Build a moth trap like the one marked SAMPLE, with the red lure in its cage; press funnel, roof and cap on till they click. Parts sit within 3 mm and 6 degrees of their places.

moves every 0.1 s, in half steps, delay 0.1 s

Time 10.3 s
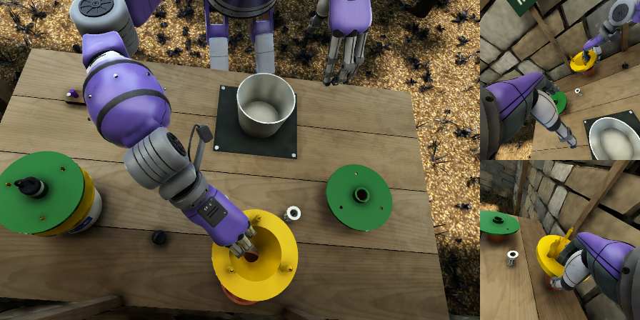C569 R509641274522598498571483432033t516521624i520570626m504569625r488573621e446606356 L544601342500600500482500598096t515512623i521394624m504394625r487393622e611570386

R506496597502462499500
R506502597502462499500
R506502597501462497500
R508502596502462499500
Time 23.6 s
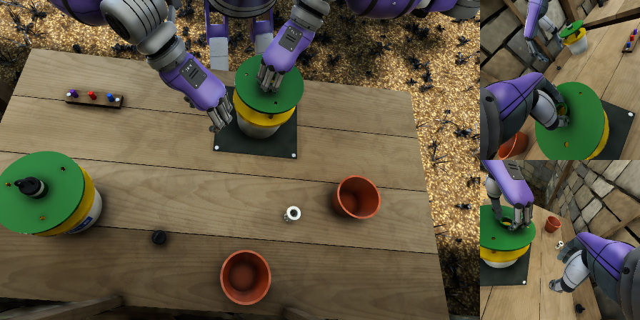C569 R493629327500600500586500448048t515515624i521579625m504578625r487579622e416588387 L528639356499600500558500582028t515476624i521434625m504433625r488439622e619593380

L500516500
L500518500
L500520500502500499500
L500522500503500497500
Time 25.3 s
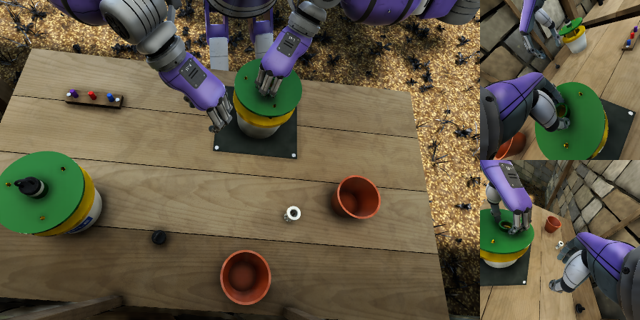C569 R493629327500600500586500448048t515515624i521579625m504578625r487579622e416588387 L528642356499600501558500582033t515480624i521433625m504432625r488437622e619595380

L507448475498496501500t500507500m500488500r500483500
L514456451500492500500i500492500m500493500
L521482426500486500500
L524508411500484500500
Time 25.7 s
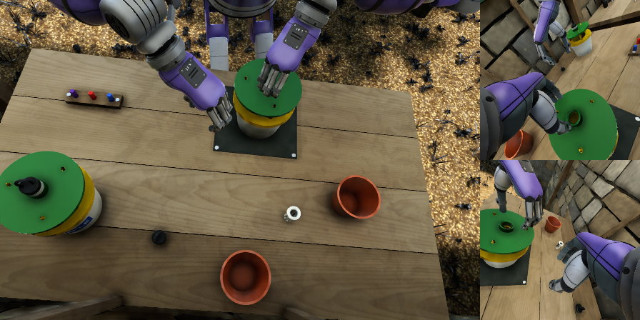C569 R493629327500600500586500448048t515515624i521579625m504578625r487579622e416588387 L530631348499600500554500584055t515488624i521418625m504419625r488419622e619590381

L527520405499484498500t500499500e493516490
L528522403499482498500e485516486
L525520402498482501500e483516485
L526522404498482501500e477516482
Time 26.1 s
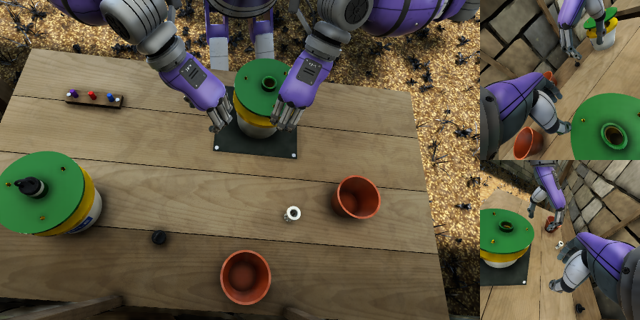C569 R493629327500600500586500448048t515515624i521579625m504578625r487579622e416588387 L535635330500600501544499590054t515488624i521418625m504419625r488418622e617593379

L526520404497484499500e473512481
L526520404497484499500e467516477
L525524402498482501500e460518475
L526528404498482501500e459518477
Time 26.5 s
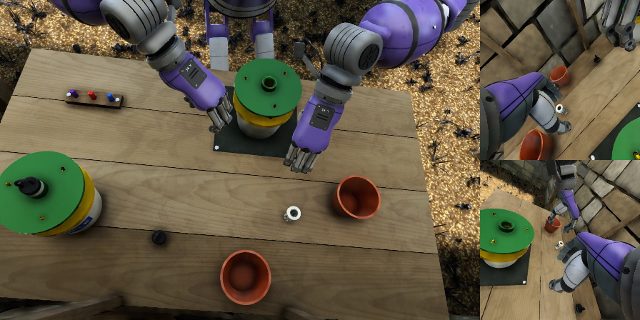C569 R493629327500600500586500448048t515515624i521579625m504578625r487579622e416588387 L541639309500600501533499594054t515488624i521418625m504419625r488418622e611596375

L525542412498484501500
L521556422497486499500
L515572441497490499500
L509584457498492501500
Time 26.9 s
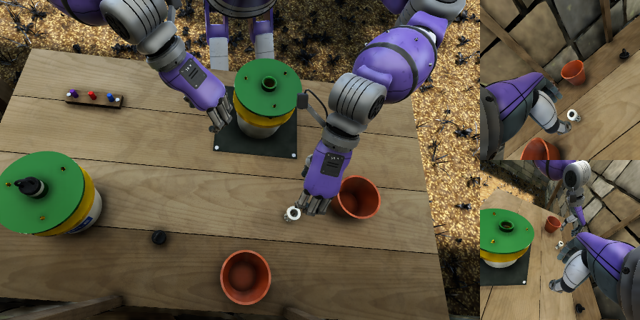C569 R493629327500600500586500448048t515515624i521579625m504578625r487579622e416588387 L546648290500600501521500598054t515488624i521418625m504419625r488418622e602602370

L505574477
L501556491e490524495
L499532498
hold
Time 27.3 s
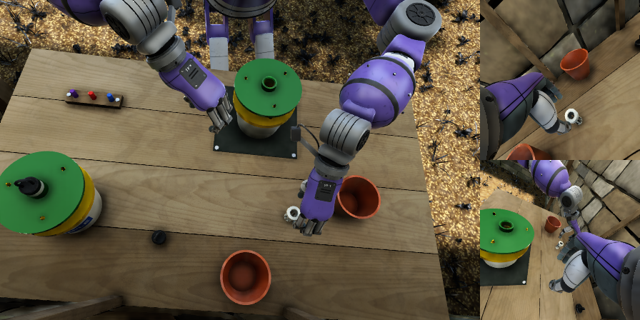C569 R493629327500600500586500448048t515515624i521579625m504578625r487579622e416588387 L547663284500600500518500598054t515488624i521418625m504419625r488418622e597610368

hold
hold
L500518500t500495500i500505500m500504500r500505500
L501536502
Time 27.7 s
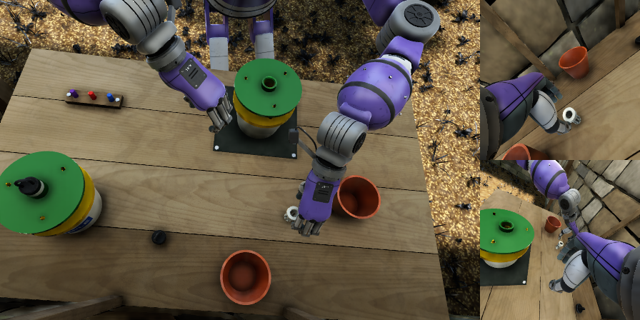C569 R493629327500600500586500448048t515515624i521579625m504578625r487579622e416588387 L547664284499600500518500598054t515488624i521418625m504419625r488418622e597611368

L501540502t500495500i500505500m500504500r500505500
L500532500t500496500i500505500m500504500r500505500
L498522501t500497500i500505500m500504500r500505500
L498512501t500497500i500505500m500504500r500505500
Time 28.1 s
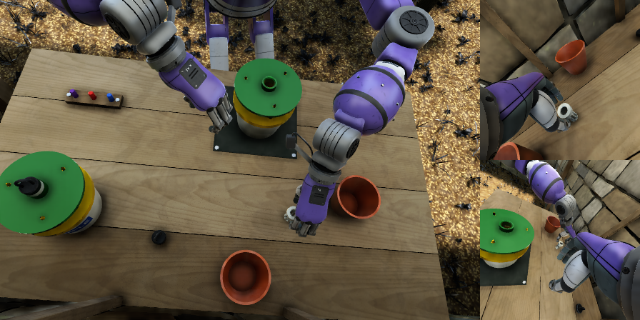C569 R493629327500600500586500448048t515515624i521579625m504578625r487579622e416588387 L547672284500600500518500598042t515482624i521425625m504424625r488425622e597615368

Lt500497500i500505500m500504500r500505500
Lt500497500i500504500m500504500r500505500
Lt500496500i500504500m500504500r500505500
Li500504500m500504500r500505500
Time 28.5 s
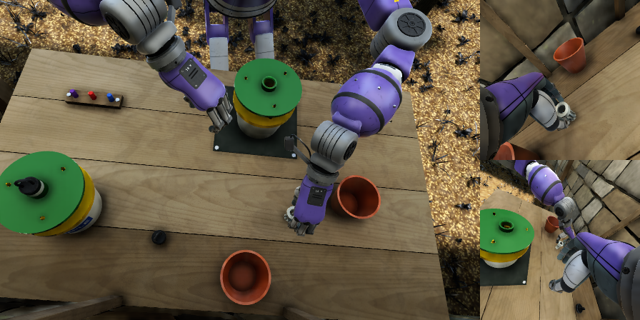C569 R493629327500600500586500448048t515515624i521579625m504578625r487579622e416588387 L547673284499600500518500598034t515479624i521430625m504429625r488430622e597616368

Lt500496500i500505500m500504500r500505500
L500498500t500501500i501500500m500504500r500505500
L500484500i500499500m500504500r500505500
L500466500m500504501r500505500
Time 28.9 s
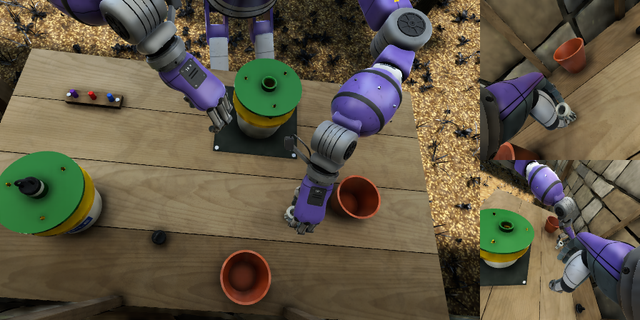C569 R493629327500600500586500448048t515515624i521579625m504578625r487579622e416588387 L547673284500600500518500598030t515478624i521433626m504433625r488436622e597615368

L499442504m500502500r500505500
L497424511t500494499i500504499m500500499r500499500e511454501
L495412523m500499499
L491410538502502499500r500498500
